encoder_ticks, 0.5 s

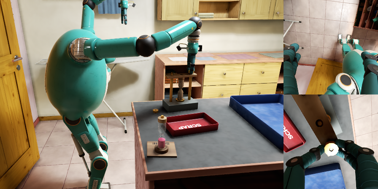R joints 92 56 -54 65 86 -107 -45, 576 -298 1071, 0 0 -100, 28 96 0, 20, tips 0 -19 145, 12 17 146, -12 17 146. L joints 17 138 25 96 -36 107 -62, 289 331 1297, 0 0 -100, 0 -100 0, 126, tips 0 75 145, 12 -74 147, -12 -74 147. Torso joints 476. Base. Camera 127 -1403 1355, 15 93 -34, 99 -16 -1
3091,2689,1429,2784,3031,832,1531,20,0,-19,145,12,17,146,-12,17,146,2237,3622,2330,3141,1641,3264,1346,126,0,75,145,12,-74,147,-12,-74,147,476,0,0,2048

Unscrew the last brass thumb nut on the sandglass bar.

3091,2683,1434,2773,3025,827,938,4,0,-8,141,12,9,143,-12,9,143,2236,3623,2330,3141,1641,3264,1346,126,0,75,145,12,-74,147,-12,-74,147,476,0,0,2048
